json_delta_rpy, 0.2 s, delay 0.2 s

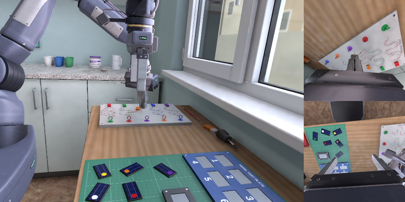R 441 68 187, 0 0 -100, 0 100 0, 110. L 500 268 61, 14 18 -97, -78 63 0, 1. Camera 358 -450 282, 23 94 -27, 97 -22 6

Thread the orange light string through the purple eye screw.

{"left": {"position": {"x": 7.8, "y": -9.8, "z": -0.3}, "rotation": {"roll": -0.1, "pitch": 0.0, "yaw": 5.8}, "grip": 0.00}}
